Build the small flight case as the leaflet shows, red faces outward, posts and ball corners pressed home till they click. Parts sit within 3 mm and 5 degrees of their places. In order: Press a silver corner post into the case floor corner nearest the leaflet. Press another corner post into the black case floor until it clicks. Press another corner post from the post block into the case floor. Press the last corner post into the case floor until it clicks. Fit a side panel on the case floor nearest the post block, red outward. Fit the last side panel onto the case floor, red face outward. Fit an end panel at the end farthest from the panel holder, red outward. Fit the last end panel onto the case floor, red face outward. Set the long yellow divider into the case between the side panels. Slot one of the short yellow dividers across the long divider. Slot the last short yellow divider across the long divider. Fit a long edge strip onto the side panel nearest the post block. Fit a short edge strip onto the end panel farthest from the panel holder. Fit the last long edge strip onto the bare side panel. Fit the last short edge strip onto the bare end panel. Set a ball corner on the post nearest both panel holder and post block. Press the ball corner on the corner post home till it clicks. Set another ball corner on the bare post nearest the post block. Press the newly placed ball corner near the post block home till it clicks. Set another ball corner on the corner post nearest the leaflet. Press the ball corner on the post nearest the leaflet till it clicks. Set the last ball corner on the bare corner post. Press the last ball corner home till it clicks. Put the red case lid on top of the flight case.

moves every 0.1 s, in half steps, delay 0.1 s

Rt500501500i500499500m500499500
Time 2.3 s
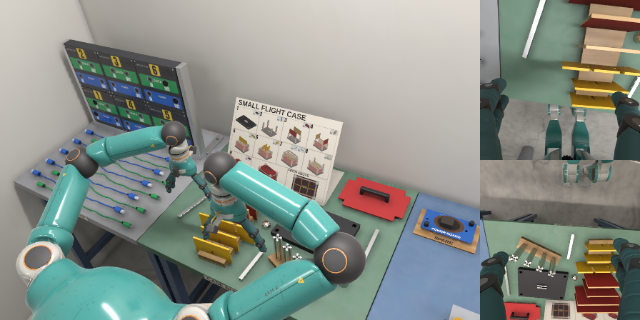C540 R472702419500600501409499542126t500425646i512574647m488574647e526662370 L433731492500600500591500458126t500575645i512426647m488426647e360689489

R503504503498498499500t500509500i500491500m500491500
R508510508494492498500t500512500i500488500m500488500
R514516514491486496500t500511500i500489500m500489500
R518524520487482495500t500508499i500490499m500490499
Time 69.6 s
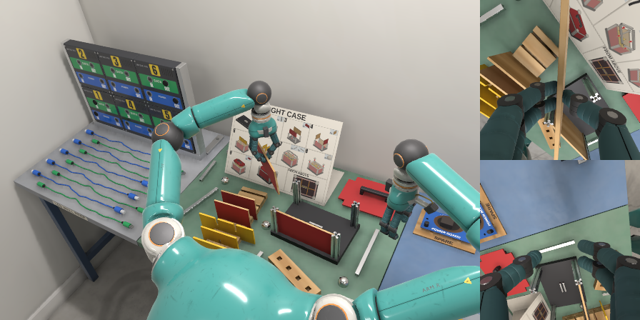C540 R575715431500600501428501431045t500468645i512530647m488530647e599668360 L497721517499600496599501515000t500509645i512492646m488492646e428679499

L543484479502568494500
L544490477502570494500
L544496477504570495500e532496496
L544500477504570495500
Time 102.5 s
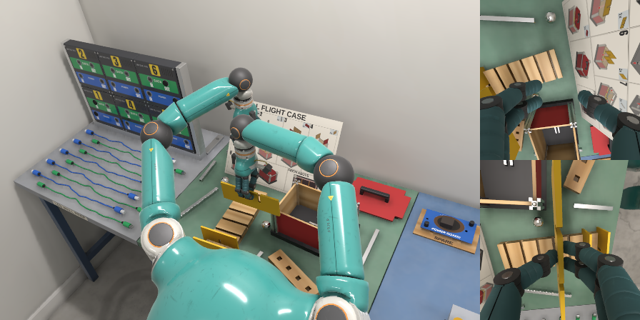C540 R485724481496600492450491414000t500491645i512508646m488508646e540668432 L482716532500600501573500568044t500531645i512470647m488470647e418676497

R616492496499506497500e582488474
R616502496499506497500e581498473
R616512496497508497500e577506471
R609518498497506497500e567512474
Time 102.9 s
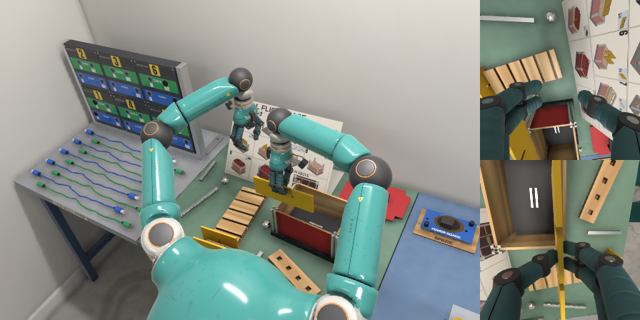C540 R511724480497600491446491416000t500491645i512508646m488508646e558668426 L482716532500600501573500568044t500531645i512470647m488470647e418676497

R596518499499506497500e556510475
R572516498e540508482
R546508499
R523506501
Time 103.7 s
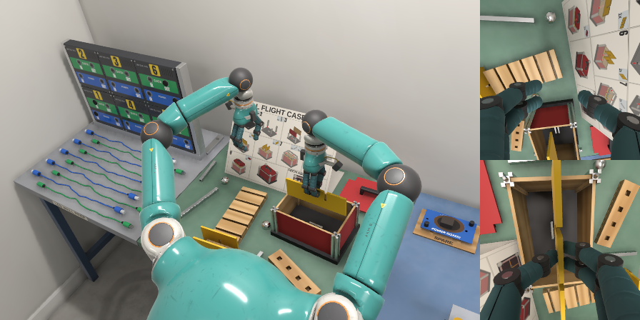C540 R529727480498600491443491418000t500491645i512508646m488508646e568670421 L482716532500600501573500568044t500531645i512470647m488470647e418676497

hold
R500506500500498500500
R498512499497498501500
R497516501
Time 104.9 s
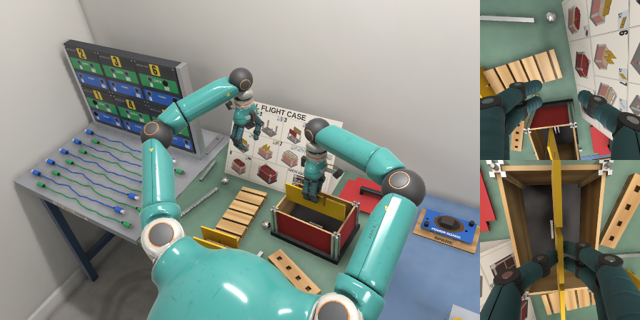C540 R529735480494600493444491418000t500491645i512508646m488508646e571674421 L482716532499600501573500568044t500531645i512470647m488470647e418676497

hold
hold
hold
R500512500
R500528500e502506501
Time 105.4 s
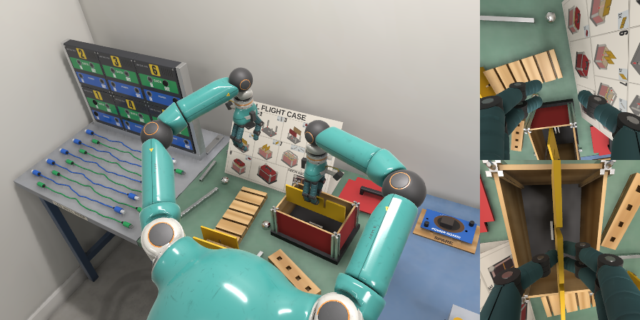C540 R529735480494600493444491418000t500491645i512508646m488508646e572675421 L482716532500600501573500568044t500531645i512470647m488470647e418676497

R500548500e505518504
R500560500e506526507
R500566500e505530509
R500562500e505532509
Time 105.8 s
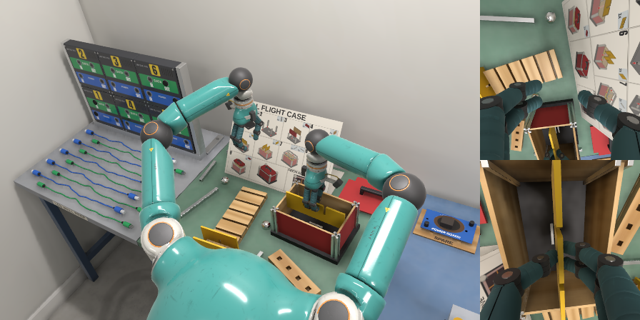C540 R529747480494600492444491418000t500491645i512508646m488508646e573680423 L482716532500600501573500568044t500531645i512470647m488470647e418676497

R500546500e504522506
R500530500e501512503
R500512500
hold
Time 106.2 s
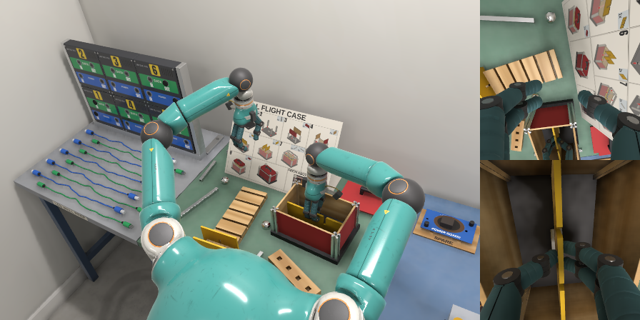C540 R529756480494600492444491418000t500491645i512508646m488508646e573683424 L482716532499600501573500568044t500531645i512470647m488470647e418676497

R500500500
hold
Rt500518491i500485493m500485493 L498500499
R500502500t500506497i500495498m500495498 L494500493500496500500
Rt500499500i500501500m500501500 L487500484500490500500
Rt500498500i500502500m500502500 L477500471500484500500
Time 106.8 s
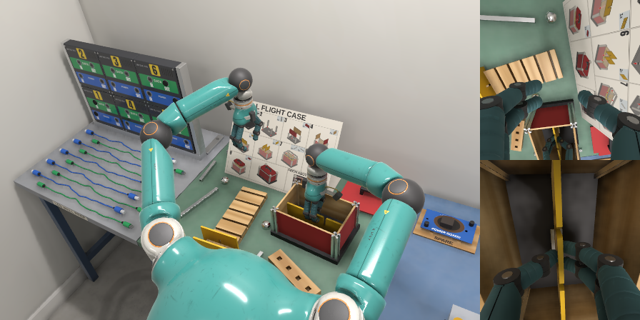C540 R529756480494600493444491418001t500490645i512509646m488508647e573683424 L481716530499600501571500570044t500531645i512470647m488470647e416676497

R500500500t500497500i500503500m500503500 L469500461500480500500
Rt500496500i500504500m500504500 L462500456498476499500
R500496500t500493500i500507500m500507500 L463500454498476499500
R500486500t500495500 L471500464500482500500
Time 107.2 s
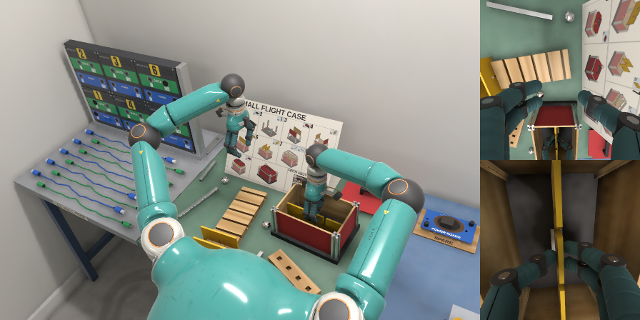C540 R529756480494600492444491418009t500486645i512512647m488512647e573683424 L474716522500600500559500581044t500531645i512470647m488470647e405676494

R500472500i500504500 L483500478500488500500
R500454500 L493500491497494501500
R498440499
R486440496e490466494
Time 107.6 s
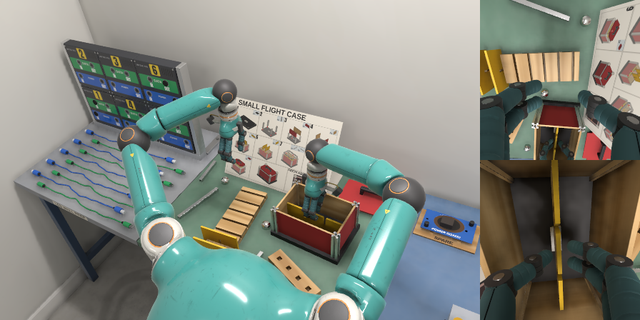C540 R529748480494600493444491418018t500482645i512517647m488517647e573679422 L471716518500600500552500585044t500531645i512470647m488470647e402676493

R469448491500498500500e484466496
R440464482e474472506
R414476473500496500500e463478515
R395482467500494500500e453480519
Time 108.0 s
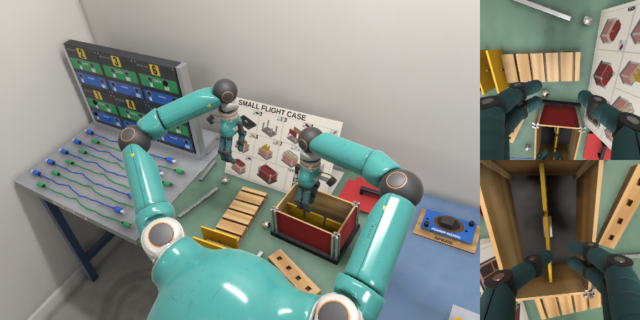C540 R519738477495600493445491417018t500482645i512517647m488517647e567673423 L471716518500600500552500585044t500531645i512470647m488470647e402676493

R385486465500494500500e443480522
R380490465500494500500e434482524
R381496464500494500500e427484524
R383510464499494502500e425492523
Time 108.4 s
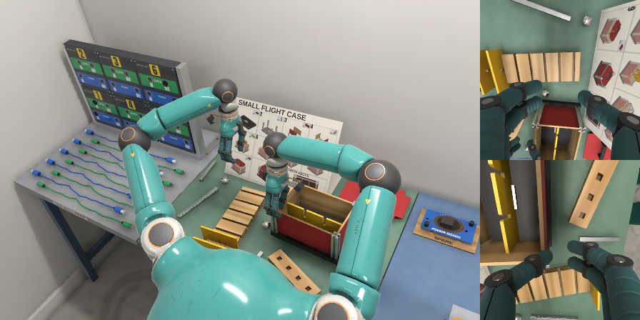C540 R493735469496600492449491414018t500482645i512517647m488517647e553669429 L471716518500600500553500585044t500531645i512470647m488470647e402676494

R385520465501494503500
R388534467502496501500
R394546469500496500500
R408552472500496500500e424520516
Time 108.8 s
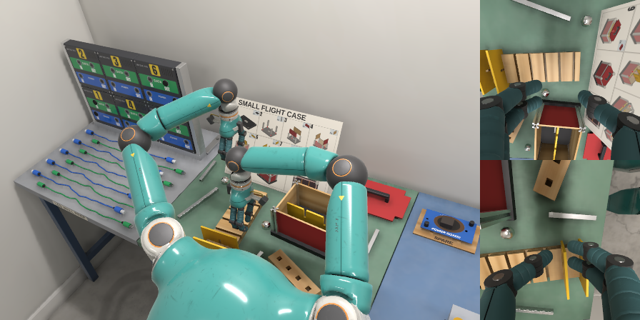C540 R468741462496600493452491412018t500482645i512517647m488517647e534671434 L471716518500600500553500585044t500531645i512470647m488470647e402676494

R426550476499496502500
R449536483
R469522491502498501500
R486510496
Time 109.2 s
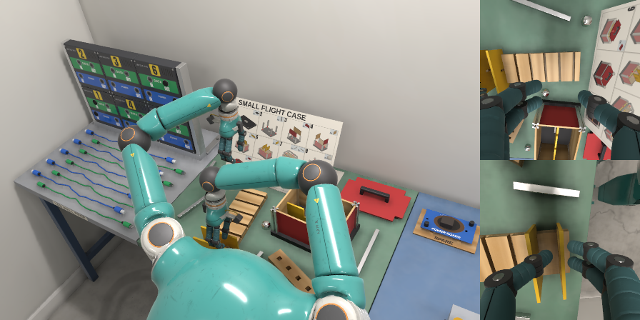C540 R454750457496600492455491411018t500482645i512517647m488517647e524675436 L471716518500600500553500585044t500531645i512470647m488470647e402676494

hold
hold
hold
R502506501499500502500
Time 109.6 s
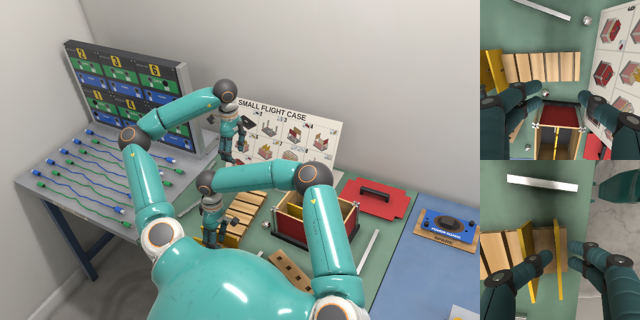C540 R453751457496600493455492411018t500482645i512517647m488517647e523675436 L471716518500600500553500585044t500531645i512470647m488470647e402676494

R501516503
R501526503
R500532500
R501528498e497510503
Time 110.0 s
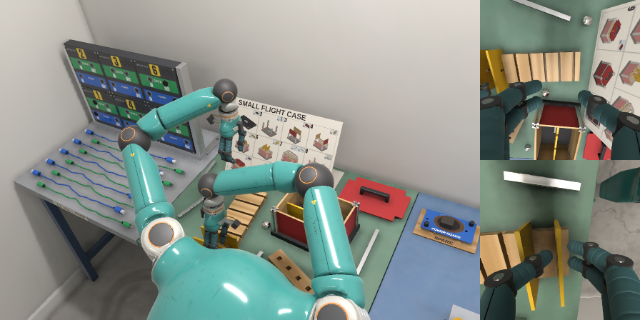C540 R453756457495600492455491411018t500482645i512517647m488517647e524678437 L471716518500600500553500585044t500531645i512470647m488470647e402676494

R500520500e493504501
hold
R500502500
hold
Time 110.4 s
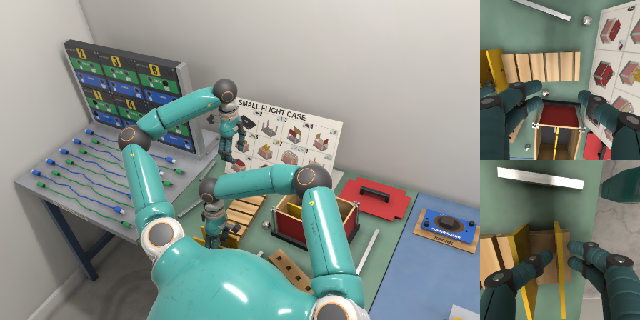C540 R453759457495600492455491411018t500482645i512517647m488517647e523679437 L471716518500600500553500585044t500531645i512470647m488470647e402676494

hold
Rt500503501i500496500m500495500
Rt500504501i500495500
Rt500504500i500495500m500494500
Rt500506500i500495500m500494500
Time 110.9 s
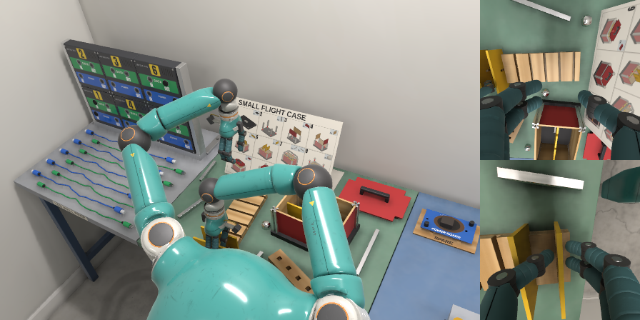C540 R453759457495600492455491411010t500485646i512513647m488513647e523679437 L471716518500600500553500585044t500531645i512470647m488470647e402676494

Rt500506500i500495500m500494500
Rt500505500i500495500m500494500
Rt500501500i500495500m500499500
Rt500506497i500496498m500495497
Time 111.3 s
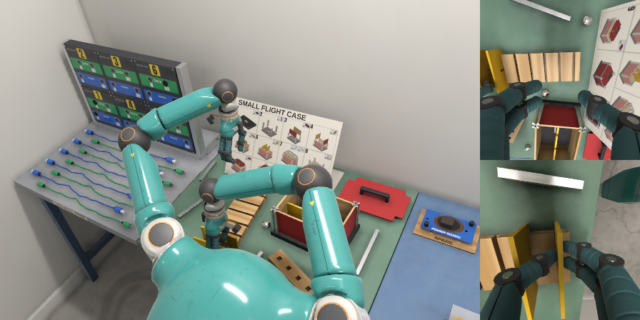C540 R453759457495600492455491411003t500489646i512509647m488509648e523679437 L471716518500600500553500585044t500531645i512470647m488470647e402676494

Rt500516492i500489495m500488494
Rt500525486i500483491m500481490
Rt500526485i500481490m500479490
R500488500
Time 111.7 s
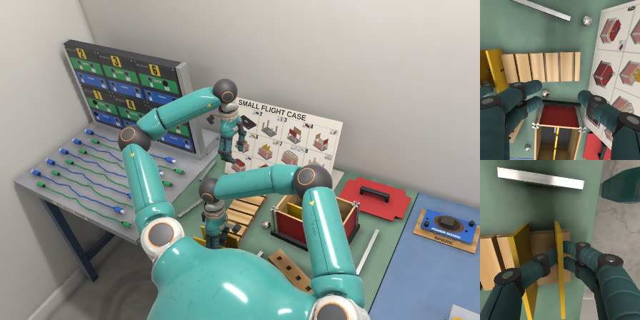C540 R453759457495600492455491411000t500491645i512508646m488508647e523679437 L471716518500600500553500585044t500531645i512470647m488470647e402676494

R500474500
R500458500
R500446500
R510444502500506500500e514468488
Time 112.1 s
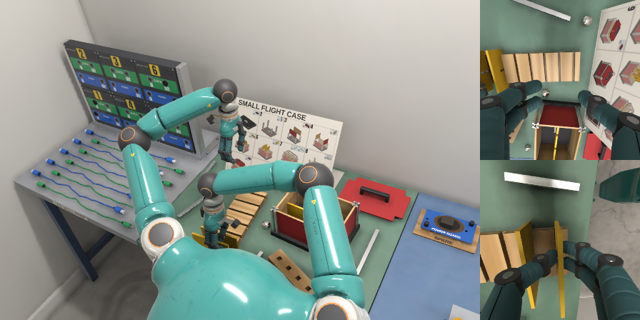C540 R453751457495600493455491411000t500491645i512508646m488508647e524675436 L471716518500600500553500585044t500531645i512470647m488470647e402676494

R524446504500516500500e523462486
R542446504498526499500e537460483
R553440507498532499500
R561436510499538497500
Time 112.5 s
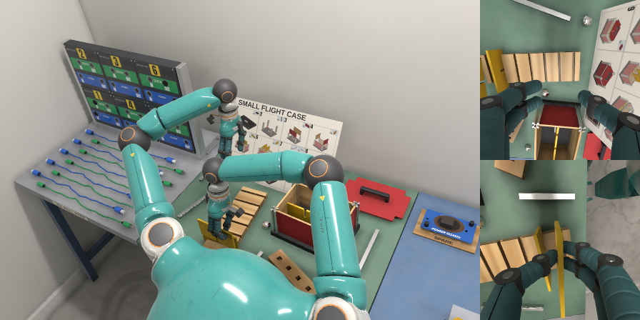C540 R461738458494600493440491421000t500491645i512508646m488508647e532667432 L471716518500600500553500585044t500531645i512470647m488470647e402676494

R567436511499542497500
R572442510498544499500
R573452511498546499500e555466467
R577464513499548497500e555468462
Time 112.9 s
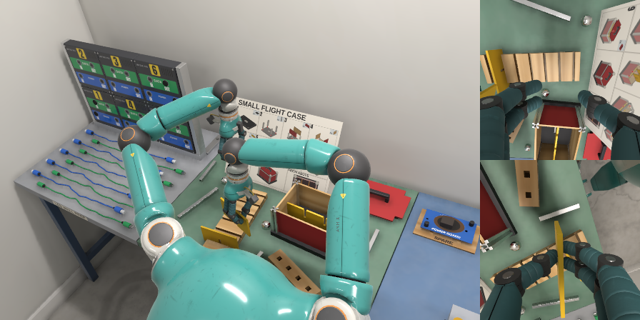C540 R477725461493600494417491445000t500491645i512508646m488508647e545659426 L471716518500600500553500585044t500531645i512470647m488470647e402676494

R580476511499550497500e553478466
R582486512498550499500e554486468
R583494513498550499500e554490468
R583502513498552499500e552494469
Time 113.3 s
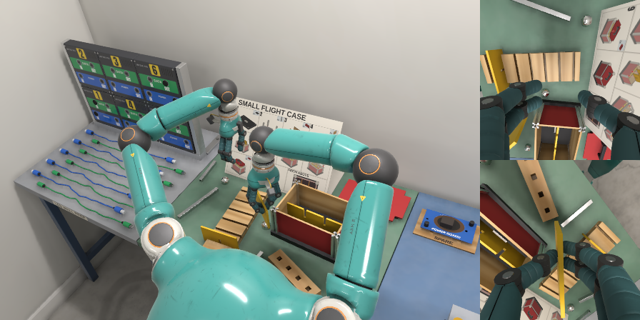C540 R495722463492600496402491481000t500491645i512508646m488508647e557655418 L471716518500600500553500585044t500531645i512470647m488470647e402676494

R581504514498552499500e547498470
R582506512498550499500e543500470
R582508512498550499500e541500469
R582510512497550501500e540502471
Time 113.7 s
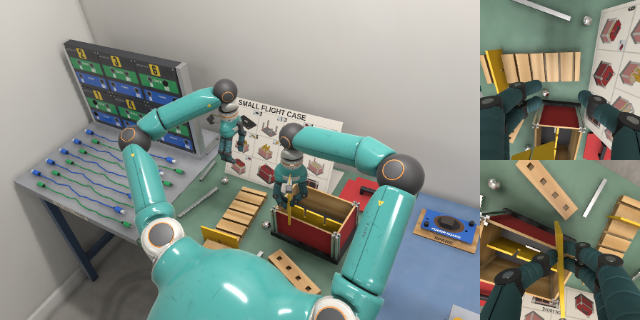C540 R513723466490600498403491520000t500491645i512508646m488508647e567655411 L471716518500600500553500585044t500531645i512470647m488470647e402676494

R578514511497548501500e537504474
R571514512498544499500e528506479
R559512509498538499500e522506483
R541508506498526499500e515504489
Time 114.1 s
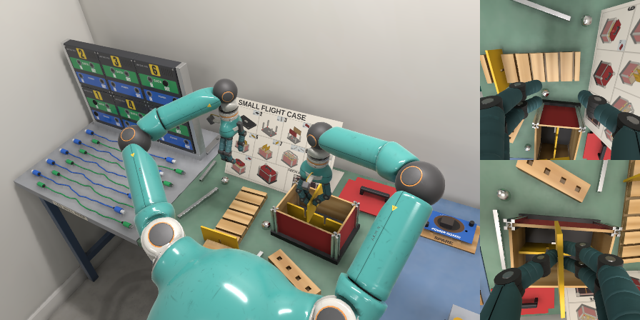C540 R528726469489599500415491552000t500491645i512508646m488508647e574656406 L471716518500600500553500585044t500531645i512470647m488470647e402676494

R524504504498514499500e507500494
R510504502500506500500
hold
R500498500500500500500
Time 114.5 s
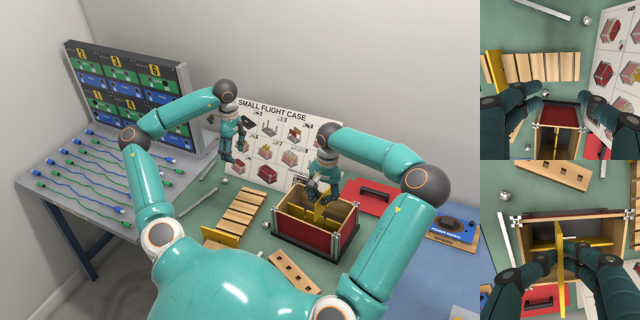C540 R532727469489599500419491558000t500491645i512508646m488508647e575656405 L471716518500600500553500585044t500531645i512470647m488470647e402676494

hold
R500500500
R498506499503498499500
R498512499504498500500
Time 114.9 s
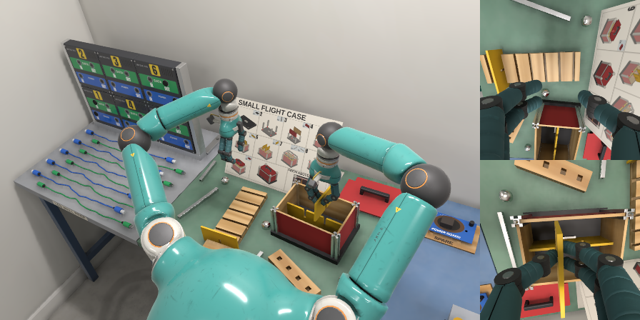C540 R532727469489599501418491557000t500491645i512508646m488508647e575656405 L471716518500600500553500585044t500531645i512470647m488470647e402676494

R498516499
R500516500
R502512501501500498500
R503508503503500497500
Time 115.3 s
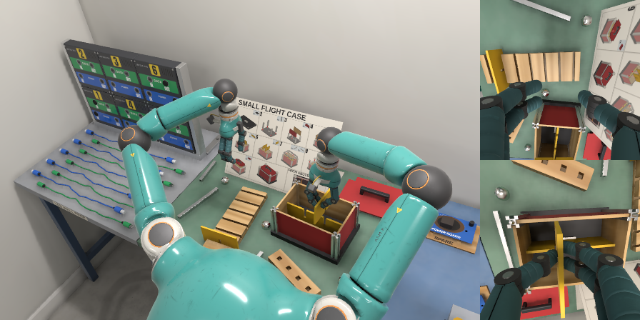C540 R532730469490599502418490557000t500491645i512508646m488508647e576658406 L471716518500600500553500585044t500531645i512470647m488470647e402676494

R499506502505500498500
R498508499506500496500
R498510495507500494500
R498512495506500496500
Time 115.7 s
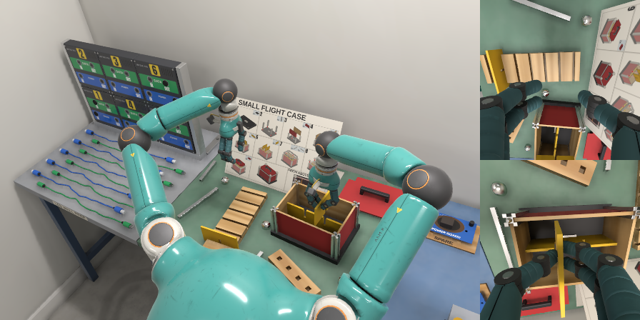C540 R531732469493600506418490556000t500491645i512508646m488508647e576657405 L471716518500600500553500585044t500531645i512470647m488470647e402676494

R499514497
R498516499
R498512499
hold
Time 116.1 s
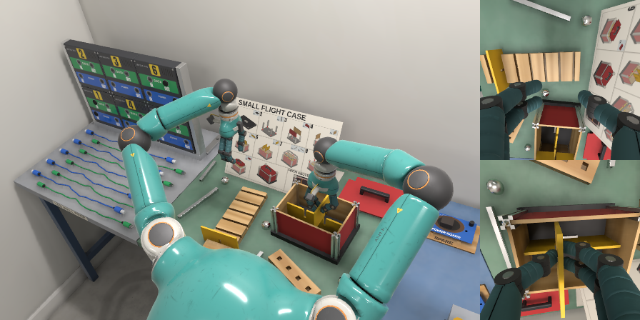C540 R531735469493599508418490556000t500491645i512508646m488508647e576657405 L471716518500600500553500585044t500531645i512470647m488470647e402676494

hold
hold
R500512500e495498502
R500528500
R500548500
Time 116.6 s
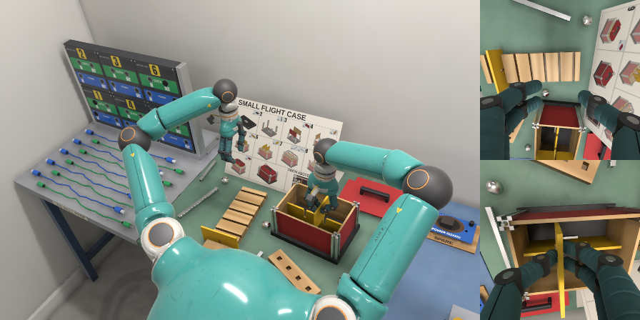C540 R531737469493599508418490556000t500491645i512508646m488508647e576658406 L471716518500600500553500585044t500531645i512470647m488470647e402676494

R500562500
R501568498
R501564498e499520519
R500546500
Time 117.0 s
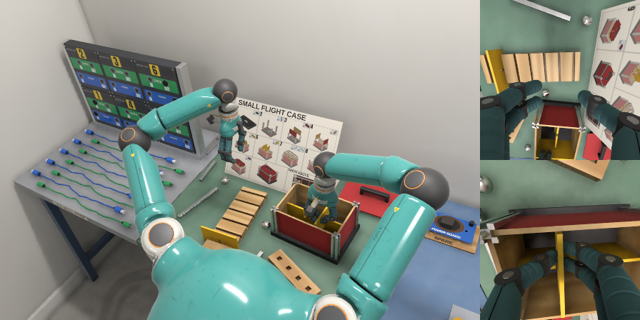C540 R531751469493599507418490556000t500491645i512508646m488508647e577663410 L471716518500600500553500585044t500531645i512470647m488470647e402676494

R498528499
R498514499
hold
hold
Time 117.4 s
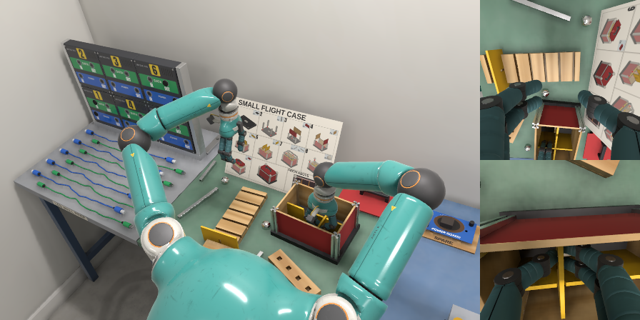C540 R531756469493599508418490556000t500491645i512508646m488508647e576665411 L471716518500600500553500585044t500531645i512470647m488470647e402676494

Rt500513494i500490495m500489495
R502504501t500499500i500499500m500499500
R502502501t500498500i500501500m500501500
Rt500497500i500503500m500503500
R500500500t500497500i500504500m500504500
R500496500t500494500i500507500m500509500
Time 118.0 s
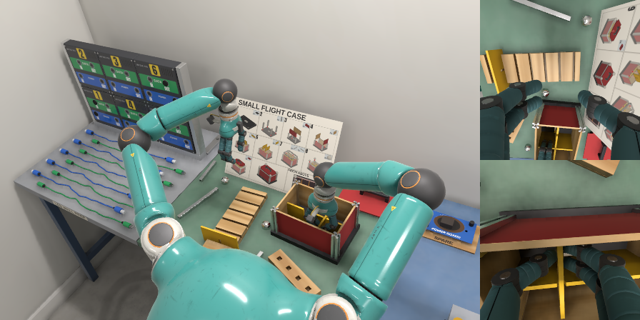C540 R531756469493599508418490556006t500487645i512511646m488511647e576665411 L471716518500600500553500585044t500531645i512470647m488470647e402676494

R500486500m500507500
R500472500
R500452500
R498440499e498472480
